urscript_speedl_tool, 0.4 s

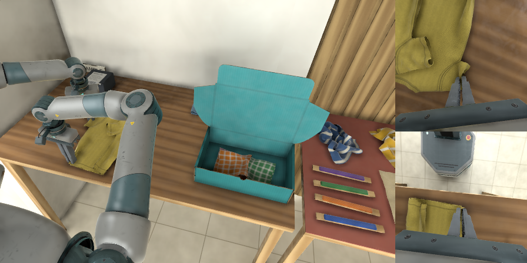R -470 826 660, 0 100 0, -96 0 29, 6. L -465 825 909, -1 100 0, -97 -1 -25, 6. Base. Camera 840, 2 70 71, 100 -3 0

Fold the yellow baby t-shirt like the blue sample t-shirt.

speedl(in_tool([0.000, -0.021, 0.000, 0.00, -0.01, 0.00]), a=5) # right
rq_move(240) # right
speedl(in_tool([0.001, -0.020, 0.000, 0.01, 0.01, 0.00]), a=5) # left
rq_move(240) # left
set_base([0.000, 0.000, 0.000])
